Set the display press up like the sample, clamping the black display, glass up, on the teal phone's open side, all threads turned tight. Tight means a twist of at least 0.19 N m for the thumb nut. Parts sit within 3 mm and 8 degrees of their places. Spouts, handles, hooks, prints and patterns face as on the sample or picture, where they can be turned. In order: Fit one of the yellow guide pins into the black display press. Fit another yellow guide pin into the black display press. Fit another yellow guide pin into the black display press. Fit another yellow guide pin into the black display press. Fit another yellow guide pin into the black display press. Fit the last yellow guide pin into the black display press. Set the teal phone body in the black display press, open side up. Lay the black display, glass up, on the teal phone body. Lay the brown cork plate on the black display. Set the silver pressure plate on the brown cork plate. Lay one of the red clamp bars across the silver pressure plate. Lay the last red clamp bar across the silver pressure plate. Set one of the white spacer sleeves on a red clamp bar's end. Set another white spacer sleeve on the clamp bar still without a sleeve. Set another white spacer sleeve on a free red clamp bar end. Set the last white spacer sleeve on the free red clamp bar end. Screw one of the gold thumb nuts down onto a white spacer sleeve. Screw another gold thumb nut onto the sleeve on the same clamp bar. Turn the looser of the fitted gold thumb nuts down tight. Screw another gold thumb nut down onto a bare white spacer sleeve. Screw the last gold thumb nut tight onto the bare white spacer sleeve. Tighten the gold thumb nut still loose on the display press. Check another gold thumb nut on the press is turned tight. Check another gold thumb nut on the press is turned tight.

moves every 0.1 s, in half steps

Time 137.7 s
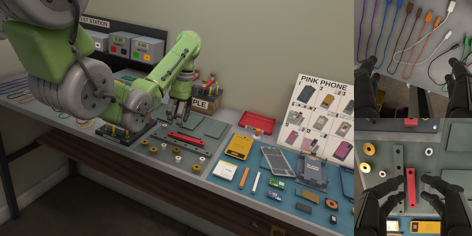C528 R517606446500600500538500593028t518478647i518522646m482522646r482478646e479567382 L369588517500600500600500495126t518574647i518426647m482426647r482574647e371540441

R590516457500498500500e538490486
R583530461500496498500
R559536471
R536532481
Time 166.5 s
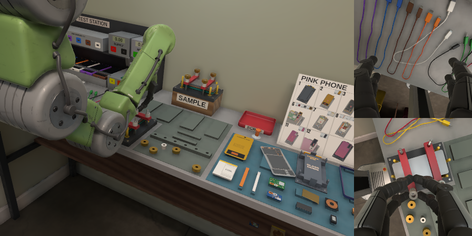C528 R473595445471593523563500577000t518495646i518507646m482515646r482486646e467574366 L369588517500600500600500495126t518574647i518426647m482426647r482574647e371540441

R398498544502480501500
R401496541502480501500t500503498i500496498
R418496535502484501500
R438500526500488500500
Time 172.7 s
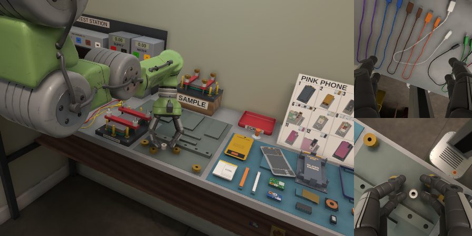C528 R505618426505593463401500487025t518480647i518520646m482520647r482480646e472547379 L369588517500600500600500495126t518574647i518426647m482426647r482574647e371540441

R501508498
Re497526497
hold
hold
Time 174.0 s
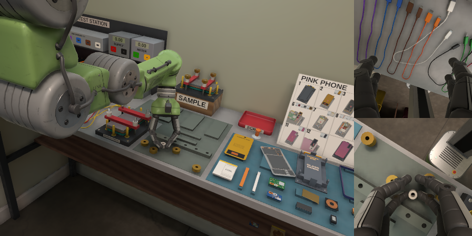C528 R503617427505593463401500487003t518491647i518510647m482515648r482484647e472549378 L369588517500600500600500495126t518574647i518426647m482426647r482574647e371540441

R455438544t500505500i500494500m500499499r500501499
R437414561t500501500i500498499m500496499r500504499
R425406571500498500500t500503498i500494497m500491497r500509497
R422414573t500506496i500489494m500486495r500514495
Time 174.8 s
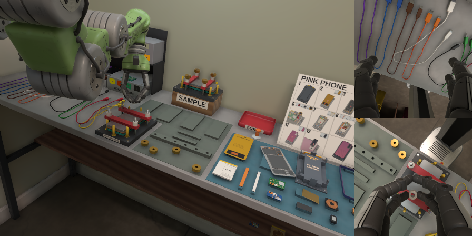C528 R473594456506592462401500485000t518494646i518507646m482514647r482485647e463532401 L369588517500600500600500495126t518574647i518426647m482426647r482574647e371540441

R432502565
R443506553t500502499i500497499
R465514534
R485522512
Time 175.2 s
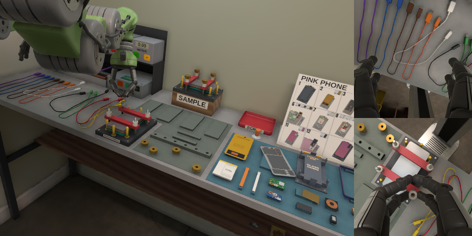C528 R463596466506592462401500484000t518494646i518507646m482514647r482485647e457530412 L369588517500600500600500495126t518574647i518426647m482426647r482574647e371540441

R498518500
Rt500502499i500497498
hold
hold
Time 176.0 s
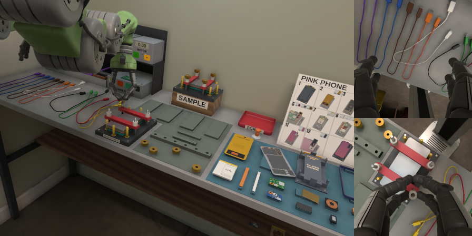C528 R463598467506593463401500484000t518494646i518507646m482514647r482485647e457533412 L369588517500600500600500495126t518574647i518426647m482426647r482574647e371540441

R501510496
R501516496
R501524496
R501528496
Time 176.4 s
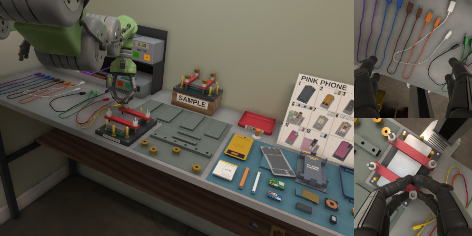C528 R463603467506593463401500484000t518494646i518507646m482514647r482485647e457535413 L369588517500600500600500495126t518574647i518426647m482426647r482574647e371540441

R501526496
R501518496
R501508496
hold
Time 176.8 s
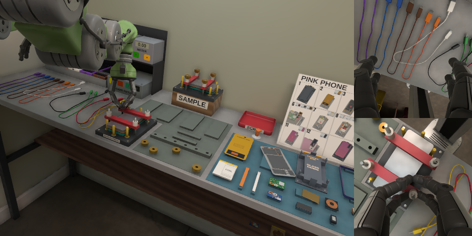C528 R463606467506593463401500484000t518494646i518507646m482514647r482486647e457537413 L369588517500600500600500495126t518574647i518426647m482426647r482574647e371540441

hold
R501500496
hold
hold
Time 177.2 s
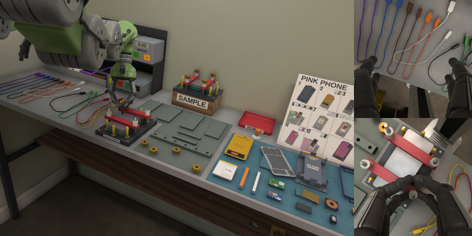C528 R463606467506593463401500484000t518494646i518507646m482514647r482486647e457537413 L369588517500600500600500495126t518574647i518426647m482426647r482574647e371540441

hold
R501498496
Rt500498500i500501500m500496498r500503499
R501498496t500491501i500508501m500502499r500498500
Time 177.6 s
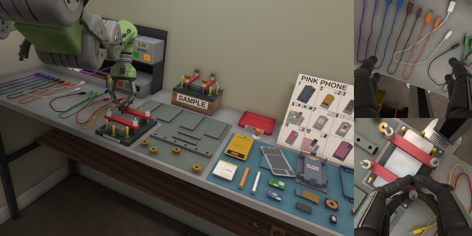C528 R463606467506593463401500484000t518493646i518507646m482515647r482486647e457537413 L369588517500600500600500495126t518574647i518426647m482426647r482574647e371540441

R501498496500498500500t500487501i500513501m500505499r500494500
Rm500506500r500494500
Rm500505500r500495500
Rm500502500
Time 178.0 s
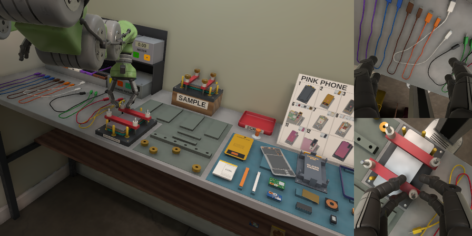C528 R463606467506593463401500483023t518480647i518520647m482520647r482480647e457537413 L369588517500600500600500495126t518574647i518426647m482426647r482574647e371540441

Rr500499500
hold
hold
R500496494
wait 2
R500498494
hold
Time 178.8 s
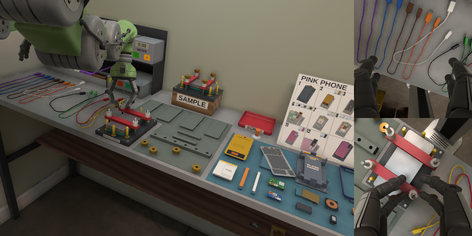C528 R463606467506593463401500483024t518480647i518520647m482520647r482479647e457537413 L369588517500600500600500495126t518574647i518426647m482426647r482574647e371540441

hold
R504484484502486500500t500495500i500505500m500505500r500496500
R508472473504468501500r500495500
R513476460507444502500r500496500
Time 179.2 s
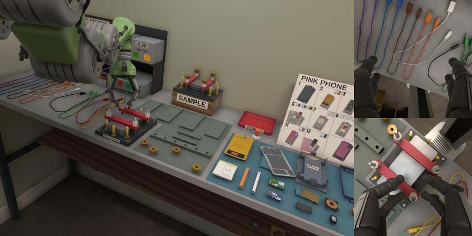C528 R464603464511594467405500469032t518476647i518524647m482524647r482476647e456539408 L369588517500600500600500495126t518574647i518426647m482426647r482574647e371540441

R518484450509428504500
R522490441510416506500
R527494433508408508500
R533496428507398511500
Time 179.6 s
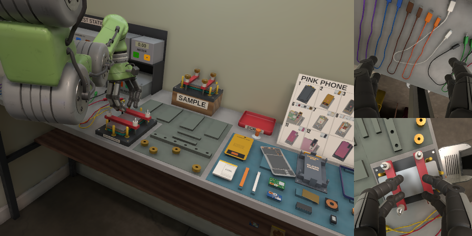C528 R469601452521596485441500419033t518475647i518525647m482525647r482475647e455546388 L369588517500600500600500495126t518574647i518426647m482426647r482574647e371540441

R540498422505392513500
R543496419503388514500
R547496418500388515500
R551502417498388515500
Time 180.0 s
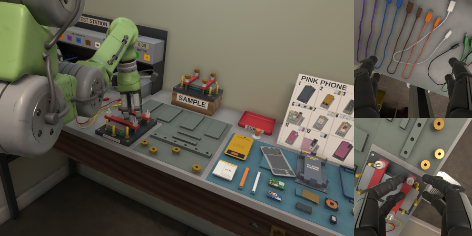C528 R478600437515599503517500402033t518475647i518525647m482525647r482475647e458550362 L369588517500600500600500495126t518574647i518426647m482426647r482574647e371540441

R556516418493388514500
R558534421491388513500
R560556427486390512500
R554568437488400509500
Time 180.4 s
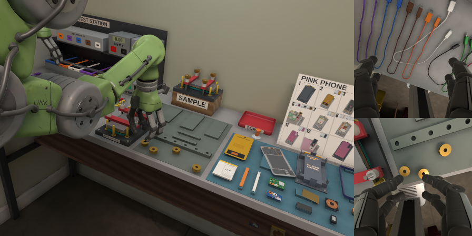C528 R490609421502600504582500443033t518475647i518525647m482525647r482475647e459552348 L369588517500600500600500495126t518574647i518426647m482426647r482574647e371540441

R540556455491426504500
R526536471494454501500
R511516485496478501500
hold
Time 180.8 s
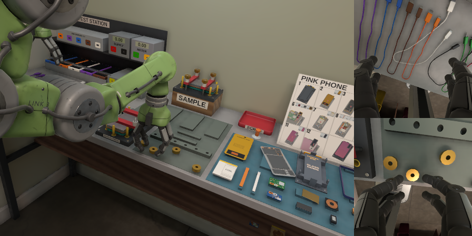C528 R495615416499600500595501470034t518475647i518525647m482525647r482475647e460553347 L369588517500600500600500495126t518574647i518426647m482426647r482574647e371540441

hold
hold
hold
R502498500
R502500501
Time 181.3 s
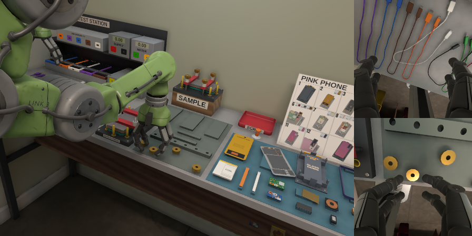C528 R495615416500600500595500470034t518475647i518525647m482525647r482475647e460553347 L369588517500600500600500495126t518574647i518426647m482426647r482574647e371540441

hold
R500500498
hold
hold
R499508496
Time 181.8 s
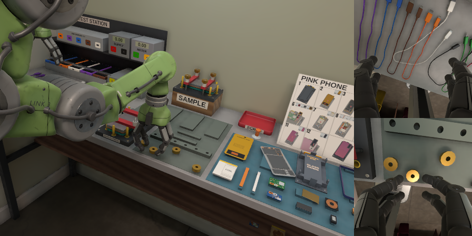C528 R495616417500600500595500469034t518475647i518525647m482525647r482475647e460553348 L369588517500600500600500495126t518574647i518426647m482426647r482574647e371540441

R499516496e500516500 Le500498502
R499520496
R501516498
R501512498
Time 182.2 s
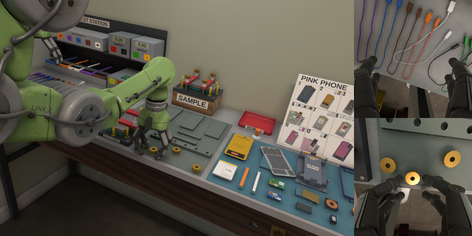C528 R495619417500600500595500470034t518475647i518525647m482525647r482475647e460555348 L369588517500600500600500495126t518574647i518426647m482426647r482574647e371539441

R500508498
hold
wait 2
Rt500506500i500494500m500495500r500505500
R501502498
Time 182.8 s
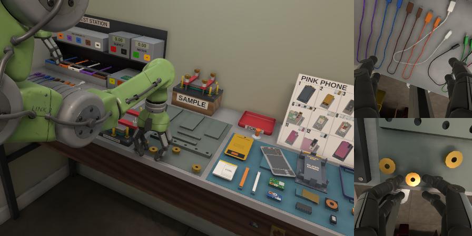C528 R495620417500600500595500469032t518476647i518524647m482525647r482476647e460556348 L369588517500600500600500495126t518574647i518426647m482426647r482574647e371539441

Rt500506500i500494500m500495500r500505500
Ri500496500m500495500r500505500
Rt500504498i500494498m500495498r500505498
R498496499t500507497i500489496m500491497r500509497
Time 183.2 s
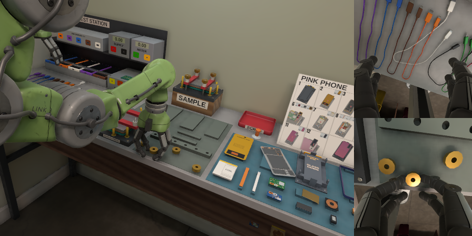C528 R495620417500600500595500469023t518481647i518520647m482518646r482482646e460556348 L369588517500600500600500495126t518574647i518426647m482426647r482574647e371539441

R494482501500498498500t500510496i500486495m500490496r500510496
R490464509i500487495m500492497r500508497
R476434527500494500500t500511497i500486495m500494498r500506498
R459412543500492502500
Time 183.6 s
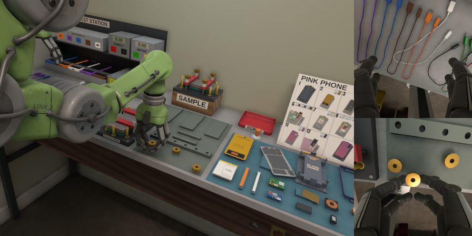C528 R492613419500600500596499471021t518482646i518519646m482509643r482492643e460553349 L369588517500600500600500495126t518574647i518426647m482426647r482574647e371539441

R449404558500490500500t500510497
R444416564500490500500t500508497i500489496m500502501r500498501
R447446559500490500500t500506498i500491498m500505502r500495502
R458476546500492502500t500505498i500493498m500506502r500494502
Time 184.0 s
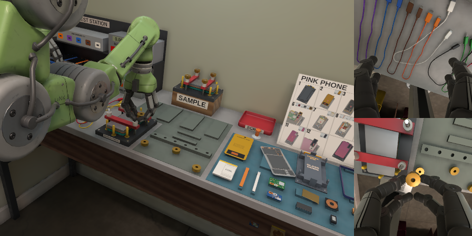C528 R481597432501600500598499478021t518482647i518519647m482509643r482491643e461549359 L369588517500600500600500495126t518574647i518426647m482426647r482574647e371539441

R475504525t500504498i500495498m500506502r500494502
R490518509t500503499i500495499m500505502r500495502
R498516499i500495498r500497501
R501504498502498500500t500507498i500489497m500497499r500503499
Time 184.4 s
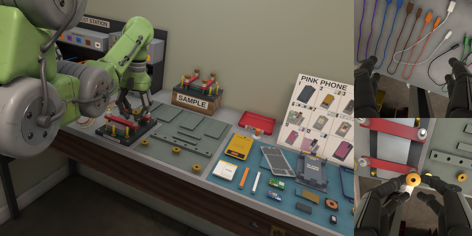C528 R477599436500600499598500480022t518482647i518520647m482515645r482485645e461550362 L369588517500600500600500495126t518574647i518426647m482426647r482574647e371539441

Rt500509497i500487495m500493497r500507497
Ri500487496r500506498
R500500498t500508497i500489496m500498499r500502499
R501502498500490500500t500507498i500491497m500502501r500498501
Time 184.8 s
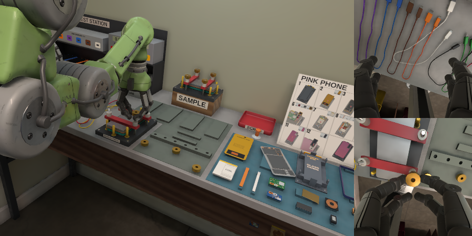C528 R478599436500600500598500481021t518482647i518519647m482509643r482491643e461550362 L369588517500600500600500495126t518574647i518426647m482426647r482574647e371539441

R501506498500480502500t500505499i500492498m500504502r500496502e501512504 Le500498502
R503508497500474502500i500493499m500504502r500496502
R505512497500472500500t500504499i500494499m500504502r500496502
R505514497500472500500i500495499m500504501r500497501
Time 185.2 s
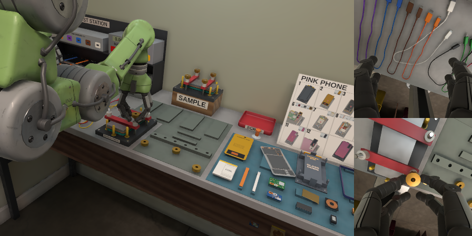C528 R478601436500600500600500498022t518482647i518520647m482514645r482487645e461552362 L369588517500600500600500495126t518574647i518426647m482426647r482574647e371539441

R505516497500474500500t500503499r500497501
R503512497502474500500i500496499
R503506497502474500500m500502501
R503504497500484500500t500503499r500498500
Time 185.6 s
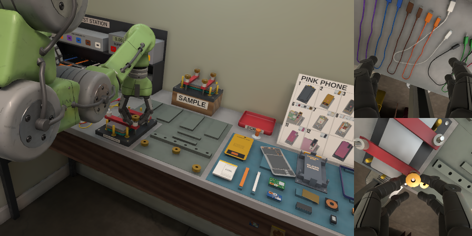C528 R479603436500600501599500517022t518482647i518520647m482516646r482484646e461552361 L369588517500600500600500495126t518574647i518426647m482426647r482574647e371539441

hold
Rt500502499i500497499m500501500
R501504498500500500500
Rt500503499i500496499m500499500r500501500
Rt500506498i500491497m500495498r500505498
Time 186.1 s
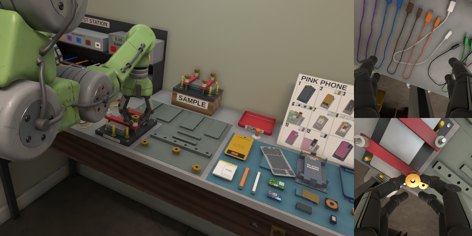C528 R479604436500600501598500520022t519481647i518519647m482518646r482483646e461552361 L369588517500600500600500495126t518574647i518426647m482426647r482574647e371539441

R499502496500508500500t500510497i500486496m500490497r500510497
R493502498500548500500t500511497i500485495m500490496r500510497
R487502499498592500500i500486495
R484502502498616500500t500508497i500489496m500499500r500501500
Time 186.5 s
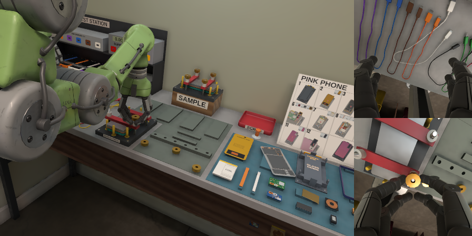C528 R478604436500600500599500488020t518482647i518519647m482508643r482492643e461554362 L369588517500600500600500495126t518574647i518426647m482426647r482574647e371539441

R483502504500622500500t500506498i500491497m500504502r500496501
R485502508500622500500t500505498i500493498m500506502r500494502
R488502511500620500500t500504499i500494498m500506502r500494502
R493502512500620500500t500503499i500495498m500505501r500495501
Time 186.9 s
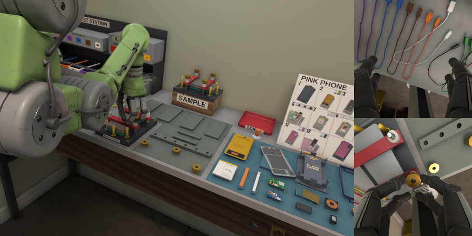C528 R475604438500600500556500417021t518483647i518520647m482513645r482488645e460558364 L369588517500600500600500495126t518574647i518426647m482426647r482574647e371539441

R495502514500622500500m500504501r500496501
R500502515500622502500i500495499
R504500516500622502500t500505498i500491497m500498499r500502499
R508500515500622502500t500509497i500485495m500492497r500508497
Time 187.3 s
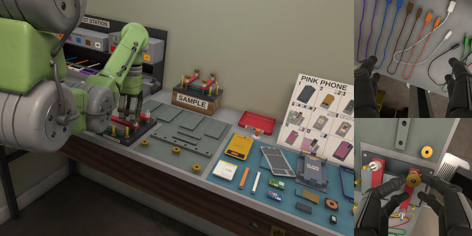C528 R474604442500600500474500403022t518483647i518520647m482516645r482484645e461562368 L369588517500600500600500495126t518574647i518426647m482426647r482574647e371539441

R509500512500622500500t500510497i500483495m500490497r500510497
R513500509500620500500e506502515
R517500508500618500500i500485495m500497499r500503499e507496513
R517500504500618500500t501507498i500488496m500502501r500498501e508498508
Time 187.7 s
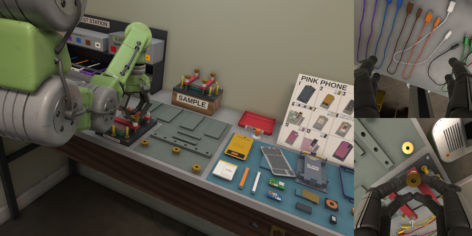C528 R477604444500600500409500458020t518483647i518519647m482507643r482493643e462564372 L369588517500600500600500495126t518574647i518426647m482426647r482574647e371539441

R518500499500618500500t501505499i500491497m500505502r500495502
R517500496500618502500t500504499i500492498m500506502r500494502e507504502
R519500493502620500500t500503499i500494498m500506502r500494502e506500499
R515500488502620500500i500495499m500505502r500495502e505500495
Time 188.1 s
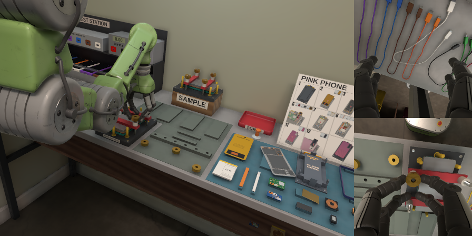C528 R480604444500600500409500541021t518482647i518520647m482513645r482488645e463564372 L369588517500600500600500495126t518574647i518426647m482426647r482574647e371539441

R515502486500620500500t500503499m500504501r500496501e505502495
R512502483500620500500t500503499i500496499e502502491
R508500482500618500500t500502499m500502500r500498500e501502487
R503500481500620500500e498500484 Le500502502
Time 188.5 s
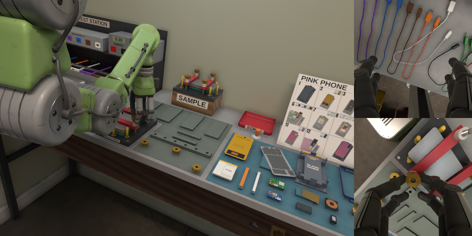C528 R483604442500600500471500596022t518482647i518520647m482516646r482484646e464564370 L369588517500600500600500495126t518574647i518426647m482426647r482574647e371539441

R501502479500620500500t500504499i500494498m500499500r500501500
R497500480500620500500t500508497i500490496m500494498r500506498
R493500481500618500500t500511497i500485495m500490497r500510497
R490500484500618500500t500510497
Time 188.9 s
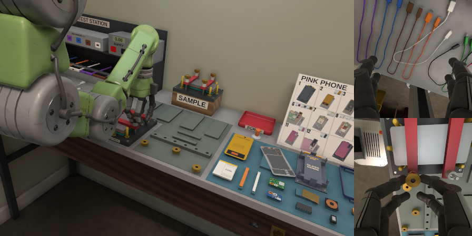C528 R482604438500600500554500584021t518482647i518519647m482512644r482488644e463567368 L369588517500600500600500495126t518574647i518426647m482426647r482574647e371539441

R488500486500610500500t500509497i499487496m500496499r500504499
R492500492500572500500t500507498i499490497m500502501r500498501
R497500495500528500500t500505499i499492498m500505502r500495502
Ri499494499m500506502r500494502
